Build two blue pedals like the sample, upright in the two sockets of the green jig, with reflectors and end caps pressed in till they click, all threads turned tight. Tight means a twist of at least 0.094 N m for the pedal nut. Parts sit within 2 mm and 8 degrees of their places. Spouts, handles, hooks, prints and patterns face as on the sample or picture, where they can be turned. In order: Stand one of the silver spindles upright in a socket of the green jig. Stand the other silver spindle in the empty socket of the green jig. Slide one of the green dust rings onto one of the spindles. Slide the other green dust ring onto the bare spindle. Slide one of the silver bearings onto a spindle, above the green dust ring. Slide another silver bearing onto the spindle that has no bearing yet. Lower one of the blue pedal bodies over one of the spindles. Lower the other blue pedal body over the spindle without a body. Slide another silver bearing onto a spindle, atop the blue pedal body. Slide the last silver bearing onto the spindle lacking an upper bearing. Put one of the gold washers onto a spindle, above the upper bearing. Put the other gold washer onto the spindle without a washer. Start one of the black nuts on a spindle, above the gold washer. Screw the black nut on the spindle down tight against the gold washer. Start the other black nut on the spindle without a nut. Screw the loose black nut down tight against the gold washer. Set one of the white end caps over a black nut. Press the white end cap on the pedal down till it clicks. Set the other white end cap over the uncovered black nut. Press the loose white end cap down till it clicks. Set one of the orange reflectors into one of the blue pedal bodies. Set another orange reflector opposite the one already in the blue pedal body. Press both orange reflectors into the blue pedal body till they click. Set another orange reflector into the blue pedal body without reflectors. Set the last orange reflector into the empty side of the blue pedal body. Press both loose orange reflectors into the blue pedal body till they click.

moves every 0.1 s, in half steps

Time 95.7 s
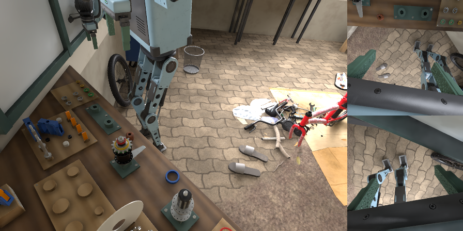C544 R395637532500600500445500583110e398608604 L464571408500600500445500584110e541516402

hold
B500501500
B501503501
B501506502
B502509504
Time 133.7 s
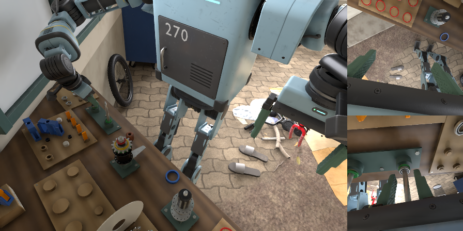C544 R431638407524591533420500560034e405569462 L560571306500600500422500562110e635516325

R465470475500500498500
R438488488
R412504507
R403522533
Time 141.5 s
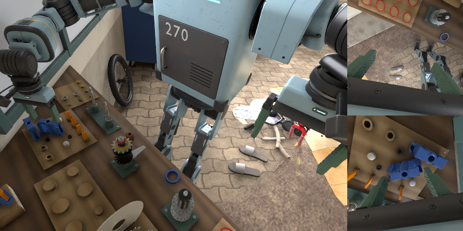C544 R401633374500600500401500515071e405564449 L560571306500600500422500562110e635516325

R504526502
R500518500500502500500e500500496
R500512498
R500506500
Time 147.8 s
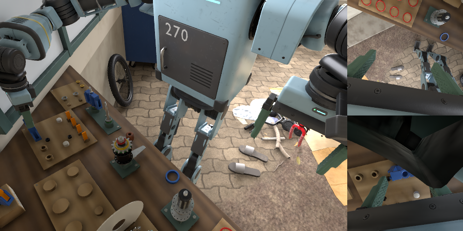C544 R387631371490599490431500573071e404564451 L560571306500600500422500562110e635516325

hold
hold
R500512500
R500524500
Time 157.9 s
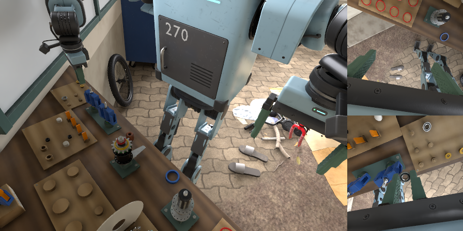C544 R423618414500600500442500581020e405553488 L560571306500600500422500562110e635516325

R553490460
R535504473
R518508487
hold
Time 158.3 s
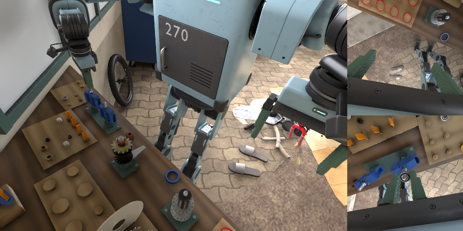C544 R431618407500600500442500581020e403557479 L560571306500600500422500562110e635516325

hold
hold
hold
R500510500
R500520500
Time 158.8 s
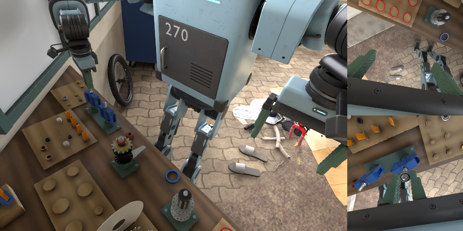C544 R431618408500600500442500581020e403557479 L560571306500600500422500562110e635516325

R500528500
R500528498
R500528500
R500524500500500500512
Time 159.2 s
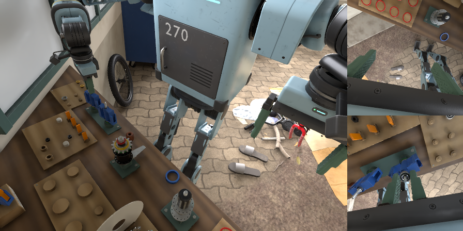C544 R431624407500600500442500581020e404559479 L560571306500600500422500562110e635516325

R502516500
R500506500
hold
hold
hold
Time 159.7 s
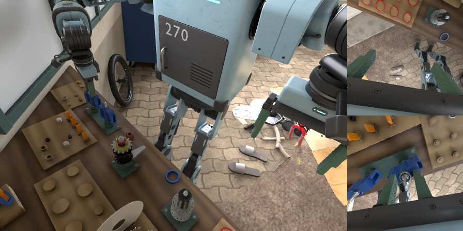C544 R431626408500600500442500581032e404560478 L560571306500600500422500562110e635516325

R476496487
R451492476
R425492476
R410498483
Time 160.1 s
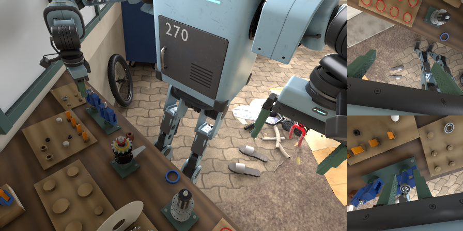C544 R424625405500600500442500581032e403559478 L560571306500600500422500562110e635516325

R402508501
R401518517
R409530533
R421540543e505490532
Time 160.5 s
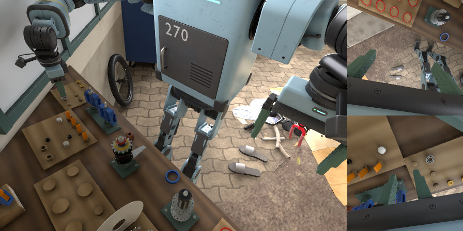C544 R404628406500600500442500581032e404557482 L560571306500600500422500562110e635516325

R442552556
R464558559
R490554548
R507540530
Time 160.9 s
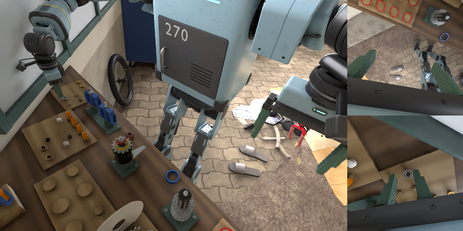C544 R393640419500600500442500581032e406557489 L560571306500600500422500562110e635516325

R510520514
R506506504
hold
hold
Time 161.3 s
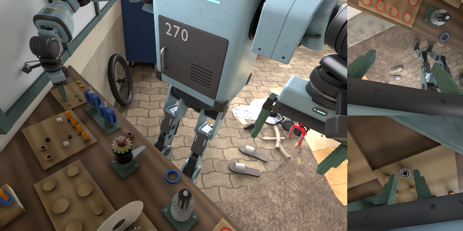C544 R395643421500600500442500581032e406557490 L560571306500600500422500562110e635516325

hold
R500512500
R500522498
R500522500
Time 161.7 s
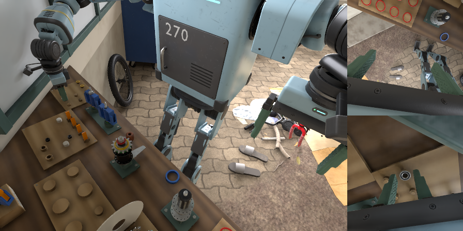C544 R395645421500600500442500581032e406558490 L560571306500600500422500562110e635516325

R500512500
hold
hold
R500500498500500500468
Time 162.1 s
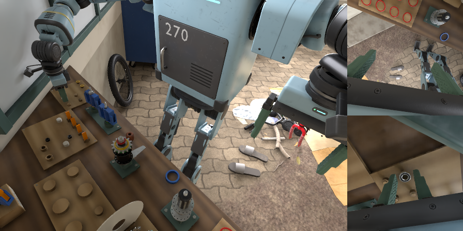C544 R395647421500600500442500581032e406559489 L560571306500600500422500562110e635516325

hold
R500500500
hold
hold
hold
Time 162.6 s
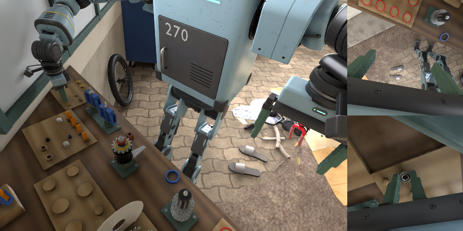C544 R395647421500600500442500581020e406559489 L560571306500600500422500562110e635516325

R504484496
R512468490
R531456475
R551452458
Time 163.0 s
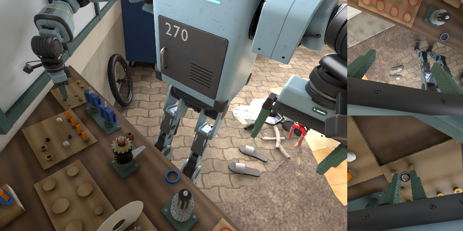C544 R399640417500600500442500581020e406558489 L560571306500600500422500562110e635516325

R566450448
R570452444e489502458
R574454442
R576456444
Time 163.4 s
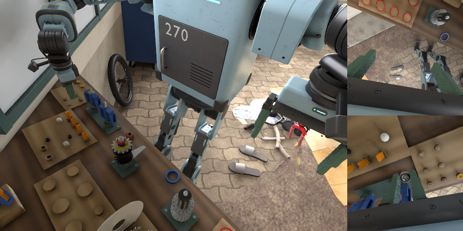C544 R415630404500600500442500581020e404559480 L560571306500600500422500562110e635516325

R578458446
R580460447
R582462449
R586466453e500508422
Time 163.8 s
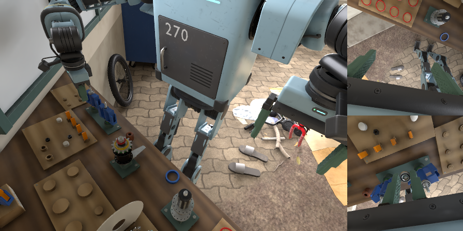C544 R429622394500600500442500581020e403562466 L560571306500600500422500562110e635516325

R587470459e504506422
R587476467
R573488484
R552500500
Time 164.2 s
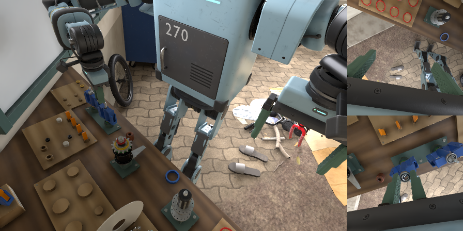C544 R447617387500600500442500581020e404564451 L560571306500600500422500562110e635516325

R526504505
hold
hold
R500500500
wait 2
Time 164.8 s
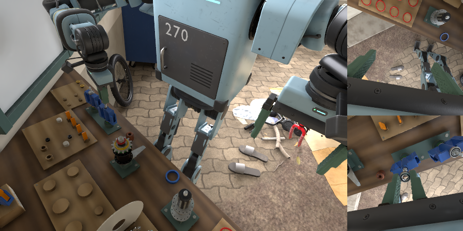C544 R450618387500600500442500581020e405565449 L560571306500600500422500562110e635516325

R500510500
R500520500
R502528498
R500530498
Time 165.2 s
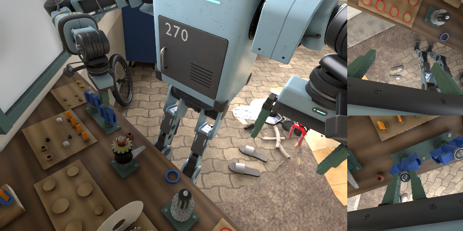C544 R450621387500600500442500581020e405567450 L560571306500600500422500562110e635516325

R500530500
R500526500498500500512
R500514500
hold
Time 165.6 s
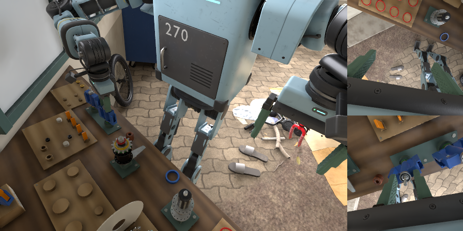C544 R450626387500600500442500581032e406569450 L560571306500600500422500562110e635516325

R500500500
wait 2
R480484493
R456470489
R432468502
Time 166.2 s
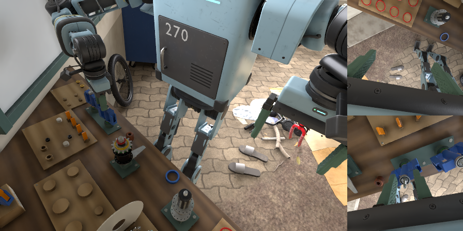C544 R446623386500600499442501581032e405567452 L560571306500600500422500562110e635516325

R417476523
R415490545e486466576
R420506559
R426518572
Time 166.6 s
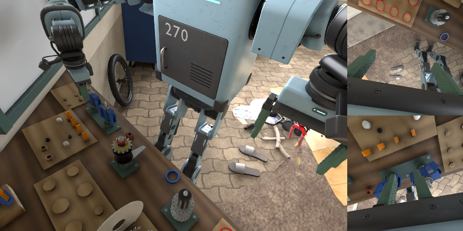C544 R431621393500600500442501581032e402560467 L560571306500600500422500562110e635516325

R434526576
R437530578
R443532578502500502500
R447536582
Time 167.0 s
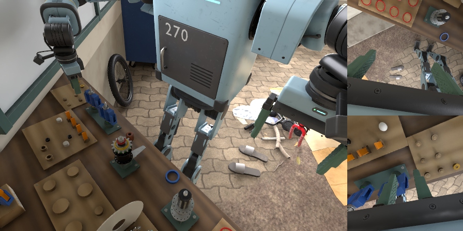C544 R415627412500600500442500581032e405556486 L560571306500600500422500562110e635516325

R451538584
R455540585
R461542585
R471544587
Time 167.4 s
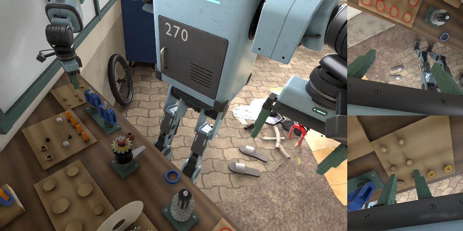C544 R406636430500600500442500581032e410551501 L560571306500600500422500562110e635516325

R481544583
R496536566
R509526544
R507512522
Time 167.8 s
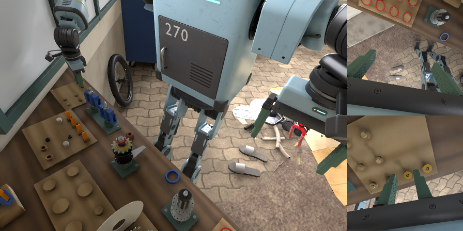C544 R405643445500600500442500581032e414546509 L560571306500600500422500562110e635516325

hold
R500500500
hold
hold
R500510500
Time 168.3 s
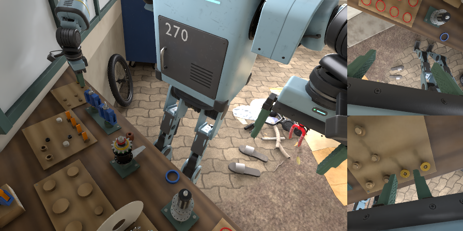C544 R406644446500600500442500581032e414546509 L560571306500600500422500562110e635516325

R500520500
R500518500
R500510498
hold
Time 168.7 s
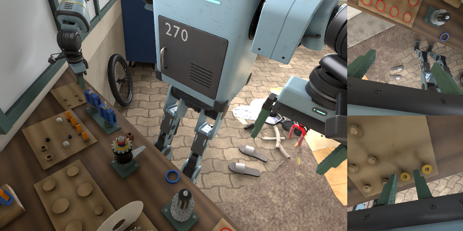C544 R406647446500600500442500581032e413548508 L560571306500600500422500562110e635516325

hold
R500500500500500500468
hold
hold
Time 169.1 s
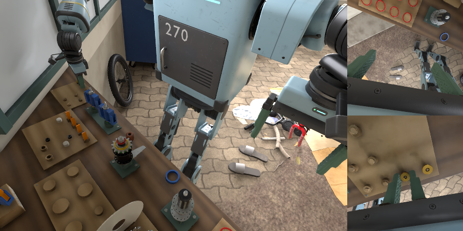C544 R406647446500600500442500581018e413548508 L560571306500600500422500562110e635516325

hold
hold
hold
R506480492
R515460480
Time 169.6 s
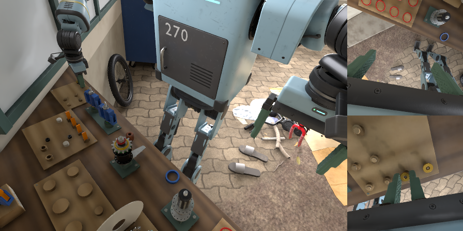C544 R406646445500600500442500581018e413547508 L560571306500600500422500562110e635516324

R529442459
R542436443
R548432431
R550434428
